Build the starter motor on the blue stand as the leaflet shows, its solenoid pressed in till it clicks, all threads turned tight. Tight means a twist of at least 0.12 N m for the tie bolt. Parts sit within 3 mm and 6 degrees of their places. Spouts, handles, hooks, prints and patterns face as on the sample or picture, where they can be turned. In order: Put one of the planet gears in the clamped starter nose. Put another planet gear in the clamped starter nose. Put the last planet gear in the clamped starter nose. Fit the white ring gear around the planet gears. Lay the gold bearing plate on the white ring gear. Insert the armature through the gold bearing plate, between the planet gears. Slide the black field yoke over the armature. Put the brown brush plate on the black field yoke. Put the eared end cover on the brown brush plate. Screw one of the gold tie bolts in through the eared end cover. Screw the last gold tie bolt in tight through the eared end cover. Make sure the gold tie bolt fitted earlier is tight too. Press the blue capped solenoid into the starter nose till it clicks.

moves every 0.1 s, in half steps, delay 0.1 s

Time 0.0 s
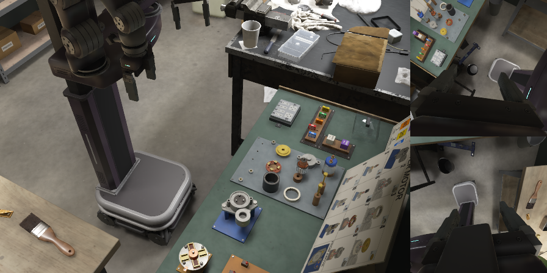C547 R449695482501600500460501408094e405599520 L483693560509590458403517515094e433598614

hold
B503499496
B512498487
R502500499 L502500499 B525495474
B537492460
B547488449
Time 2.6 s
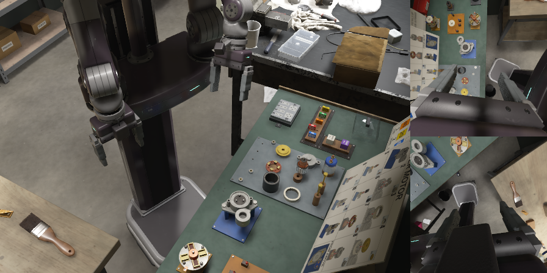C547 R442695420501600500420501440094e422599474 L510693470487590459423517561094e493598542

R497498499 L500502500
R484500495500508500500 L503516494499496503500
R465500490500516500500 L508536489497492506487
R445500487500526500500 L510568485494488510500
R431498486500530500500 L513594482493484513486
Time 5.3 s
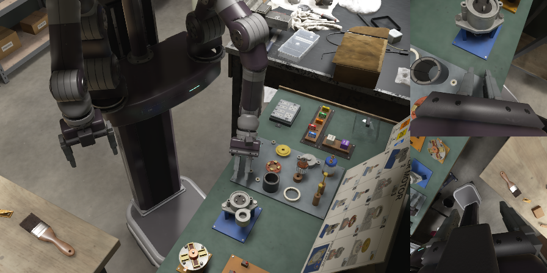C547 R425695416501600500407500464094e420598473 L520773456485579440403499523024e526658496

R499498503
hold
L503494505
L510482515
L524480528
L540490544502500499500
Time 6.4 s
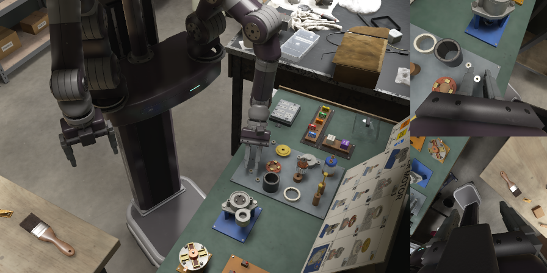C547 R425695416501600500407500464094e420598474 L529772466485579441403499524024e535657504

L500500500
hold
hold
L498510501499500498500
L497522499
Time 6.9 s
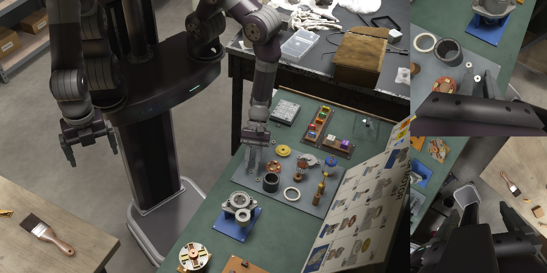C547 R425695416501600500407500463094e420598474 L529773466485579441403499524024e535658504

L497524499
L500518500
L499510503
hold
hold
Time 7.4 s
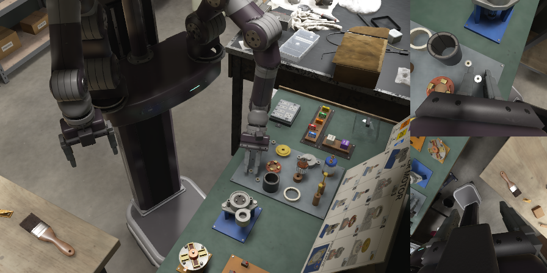C547 R425695416501600500407500463094e420598474 L529778466485579441403500524024e536663503

L498498501500500500487
hold
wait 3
L501498502500500500496
hold
hold
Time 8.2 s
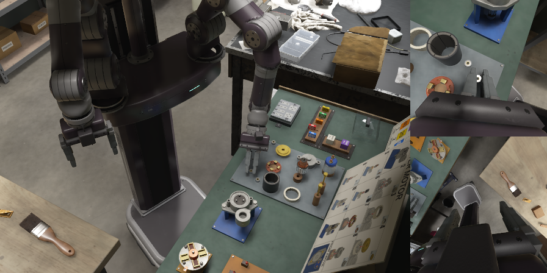C547 R425695416501600500407500463094e420598474 L529778466485579441403500524014e536663503

L498500501
L497496499
L496482493500498500500
L494464481500496500500
L486448458500492500500
L479440436498488501500
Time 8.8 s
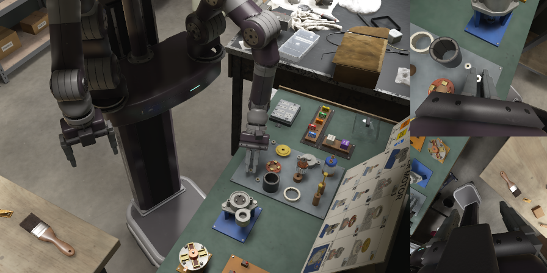C547 R425695416500600500407500463094e420598474 L529774464486579441402500522014e534659502

L474438423498486501500
L473440421498486501500
L474440419498488501500
L474442419500488500500
L474448420500484500500
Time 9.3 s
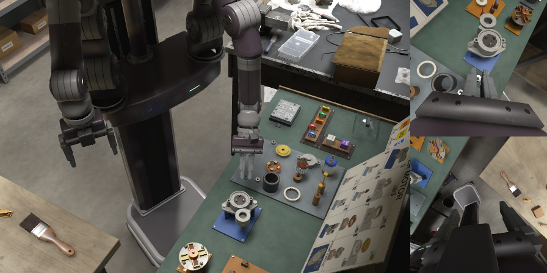C547 R425695416500600500407500463094e420598474 L523759445494579439401500510014e519646495

L475456422498482501500
L480480438498486501500
L488504461498492501500
L495510482
hold
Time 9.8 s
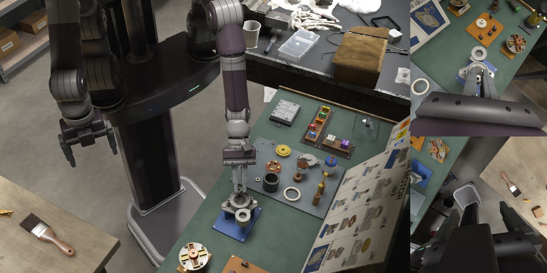C547 R424695416501600500407500463094e420598474 L517752427501579439400500498014e509643490

L500498504500500500500
L500498504
hold
hold
L502500504
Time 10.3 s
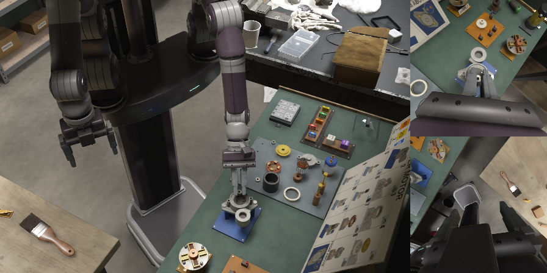C547 R425695416501600500407500463094e420598474 L517753427501579439400500498014e509644490

L503502505
L503504505
L502506504
L499506503
L499506503
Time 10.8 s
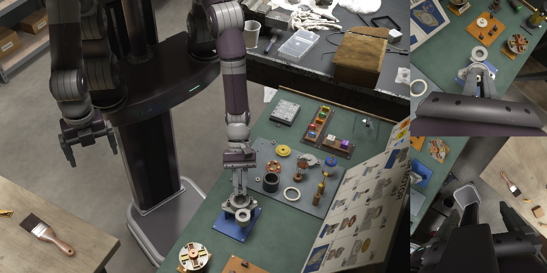C547 R425695416501600500407500463094e420598474 L518754427501579439400499498014e509645489

L499508503
L499508503
L499508503
L501506502
L502504504
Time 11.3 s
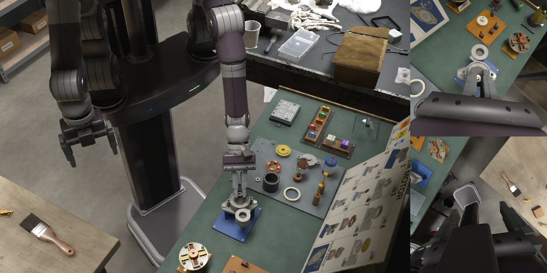C547 R425695416501600500407500463094e420598474 L517756427501579439400499498014e509647489

hold
hold
L500498504500500500510
L499498503500500500505
hold
hold
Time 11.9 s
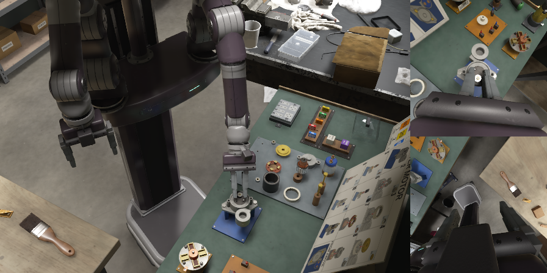C547 R425695416501600500407500463094e420598474 L517757427501579439400499498019e510647489

hold
hold
L499484503
L502472508
L515478531502498499500
L529494557503494501500
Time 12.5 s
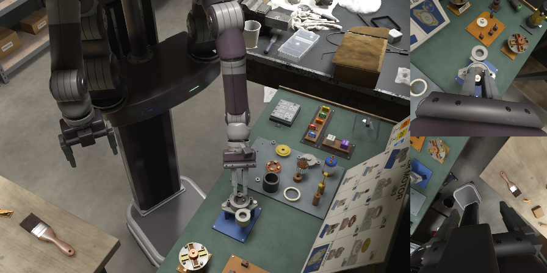C547 R425695416501600500407500463094e420598474 L518753428501579439400500498019e509645490

L540510581504492500500
L548520592504490500503
L550526598506488499500
L550526600507488501500
L551526602507490501500
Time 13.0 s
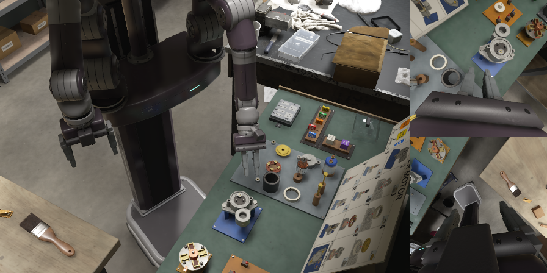C547 R425695416501600500407500464094e420598474 L529757450506582443401500489022e516643498

L550526600506490499500
L550528600506490499500
L551528602507488501503
L551526602507488501500
L552528604506488499500
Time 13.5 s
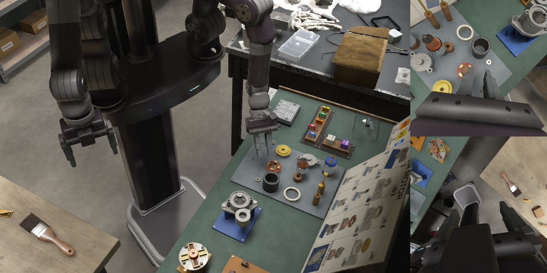C547 R425695416501600500407501463094e420598474 L542764475510585448402499481025e529646509

L550530600506488499500
L548530595507488501500
L537530576507492501500
L526526552
L513516527
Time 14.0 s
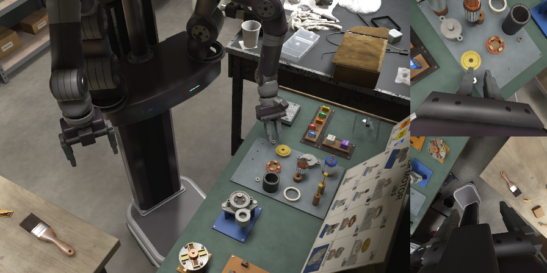C547 R425695416501600500407500464094e420598474 L553772497513587452404499473025e542652525

L505506509502498499500
hold
hold
L496510497
L495522496500498500500
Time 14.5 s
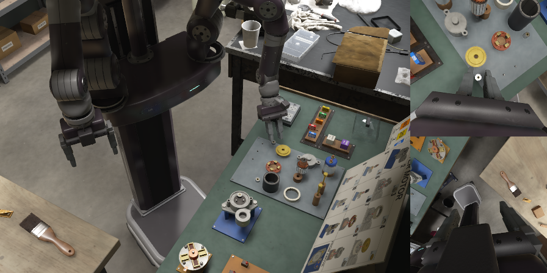C547 R425695416501600500407500463094e420598474 L554773499514587453404500472025e543654528

L498522496
L497518499
hold
hold
L501498502
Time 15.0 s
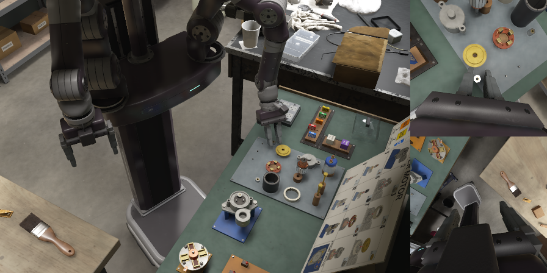C547 R425695416501600500407500463094e420598474 L553778498514587453404500471025e544658526

L501500502500500500486
hold
L498498501
hold
hold
L500498500500500500495
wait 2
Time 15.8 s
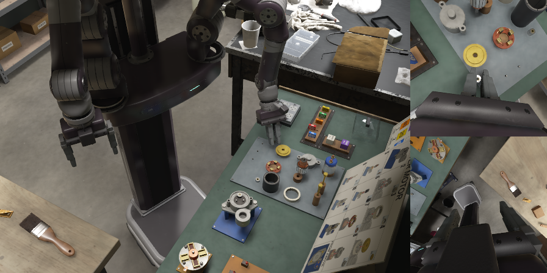C547 R425695416501600500407500463094e420598474 L553778498514587453404500471015e544658526

L498500501
L497496499
L493482488500504500500
L485468472500510500500
L469460444500526500500
L456458419500542500500
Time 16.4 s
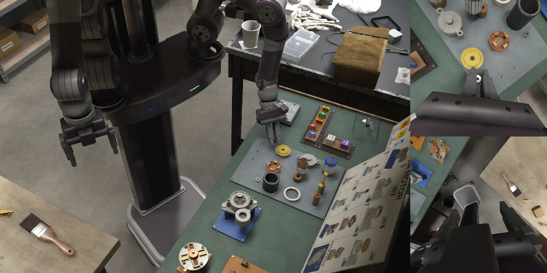C547 R425695416500600500407500463094e420598474 L552775496513587453403500474015e542655524

L447458404498548501500
L445462405498544501500
L444464403498542501500
L445464405496542502500
L446464406496542502500
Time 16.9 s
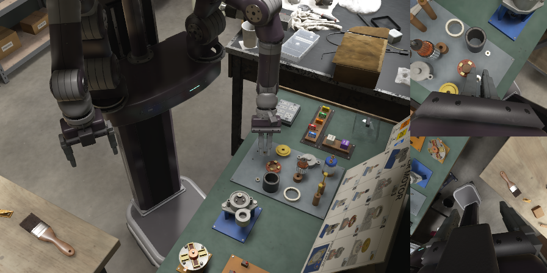C547 R425695416500600500407500463094e420598474 L540765473495588452401500511015e534646508

L448464405498542501500
L446464406499542503500
L446466406499540503500
L448464405498540501500
L450466409498542501500
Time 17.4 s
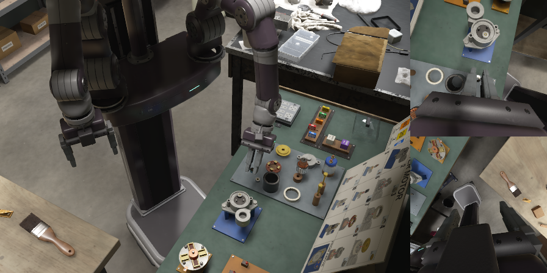C547 R425695416500600500407500463094e420598474 L526756448477587457411499546015e527640491

L448470410498548501500
L450480413499552503500
L462500434499542503500
L476518461500526500500
L489516483498512501500
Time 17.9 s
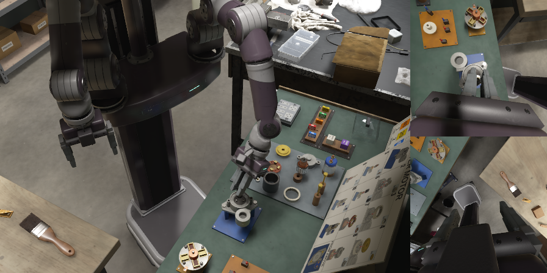C547 R425695416501600500407500463094e420598474 L514751426461587470436499577015e522642477

hold
hold
hold
hold
hold
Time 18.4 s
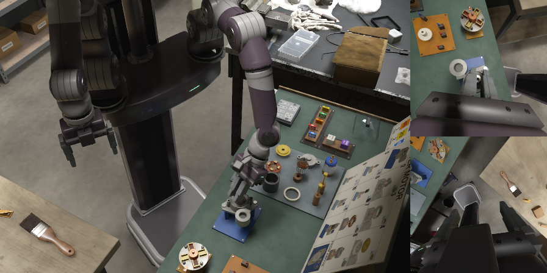C547 R425695416501600500407500464094e420598474 L512753423459587471440499580015e522645475

L500500500
L499500498
L499502498
L498506501
L499510503
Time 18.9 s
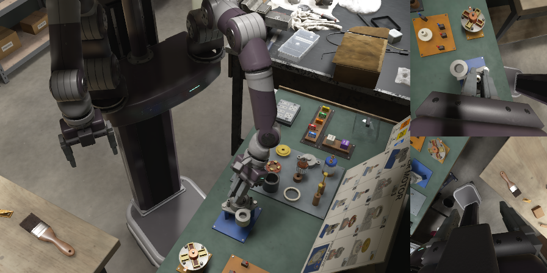C547 R425695416501600500407500463094e420598474 L512754423459587471440499580015e522645475

L499510503
L501510502
L501510502
L501508502
hold
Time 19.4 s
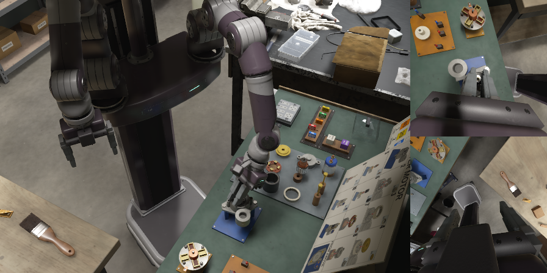C547 R425695416501600500407500463094e420598474 L512757423459587471441499580015e522648474

L501500502499500498500
hold
hold
L501500502500500500510
L501500502500500500505
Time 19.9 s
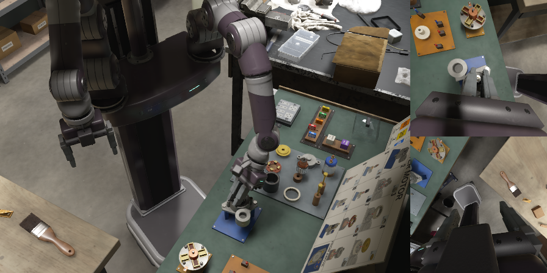C547 R425695416501600500407500463094e420598474 L512757423460587471441499580015e522648474

hold
L499498503
hold
hold
hold
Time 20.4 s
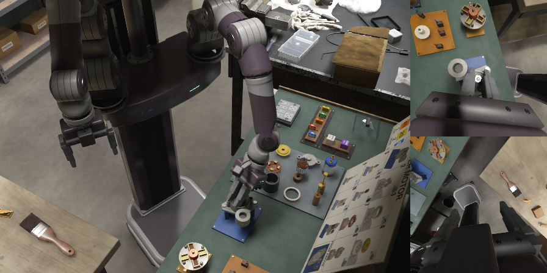C547 R425695416501600500407500463094e420598474 L512757423460587471441499580020e522648474

hold
L501482502
L499468503502504499500
L499466507503522494500
L500476512505542488500
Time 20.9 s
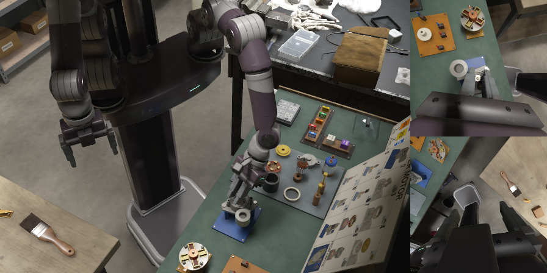C547 R425695416501600500407500463094e420598474 L512753423459587473443499582020e522646475

L505482518508560482500
L510484522508572477500
L514490529506580474500
L516496533502586471500
L517502532497590470500
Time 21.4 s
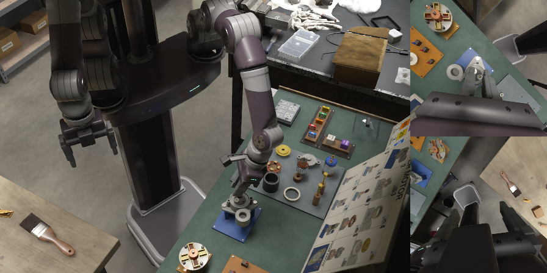C547 R425695416501600500407500463094e420598474 L515750428469595500500500600020e518644473

L517504527492592473500
L517506523489592476500
L518508524487594480500
L516510525487594484500
L515512528487594489503
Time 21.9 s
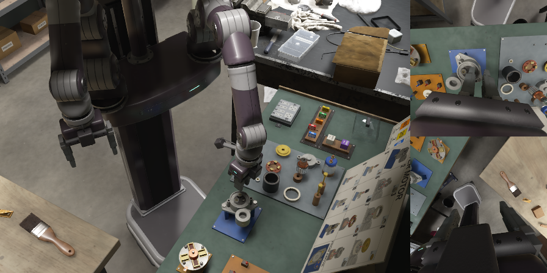C547 R425695416501600500407500463094e420598474 L519752434494600506574501567020e512641473

L515516531490594494500
L516518533494594497500
L517518534497596499500
L518520536502594499500
L518522536509594495500
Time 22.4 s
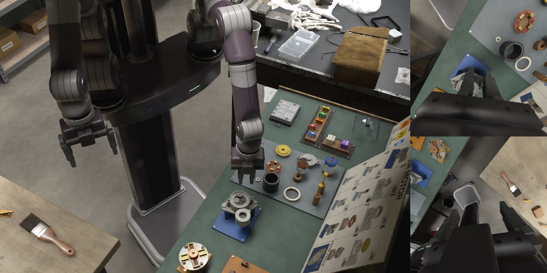C547 R425695416501600500407500463094e420598474 L523756442499600501599501487023e513639476

L517520539514594492500
L518518536517592489500
L519518535518592483500
L521516530518588474500
L521514525515584469500
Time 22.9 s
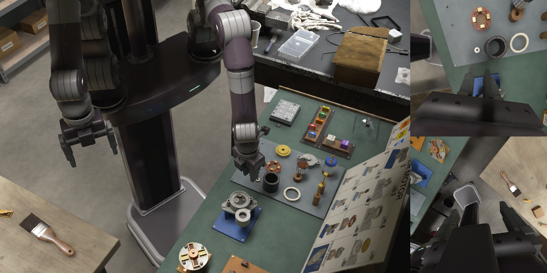C547 R425695416501600500407500463094e420598474 L528762451514598510556501417023e513642474

L518510520511576466500
L518508515507570467500
L514506508502564467500
L513504507498558467500e470522516
Re500500500 L512502505494554469500e474522523
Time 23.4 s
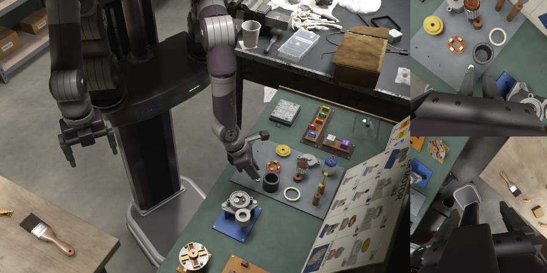C547 R425695416501600500407500464094e420598474 L533765455545589498494501400023e504646476

L510504506493552470500
L513510511489548472500
L514518517488544475500
L510518515489536481500
L505512509491526487500
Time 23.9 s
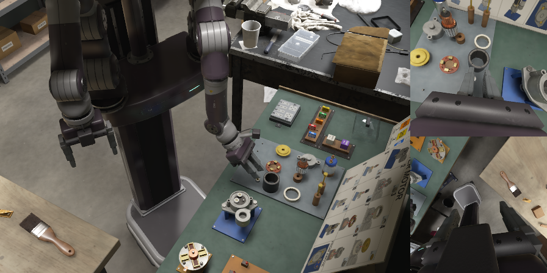C547 R425695416501600500407500463094e420598474 L536768457558575469452501412023e501655483

L502506504493514492500
hold
hold
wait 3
L500500504
hold
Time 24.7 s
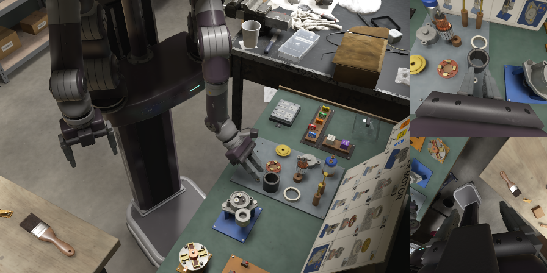C547 R425695416501600500407500463094e420598474 L537769458559571461445501417023e502659485

L502498504
hold
hold
L502520504
L505538504
L505540504
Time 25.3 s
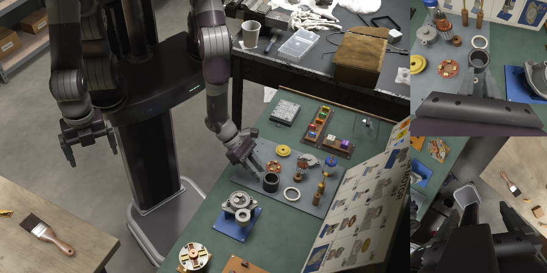C547 R425695416501600500407500463094e420598474 L537771458559571462445501417023e502661485

L502528504
L499516503
hold
L499498503500500500500
L499496503500500500489
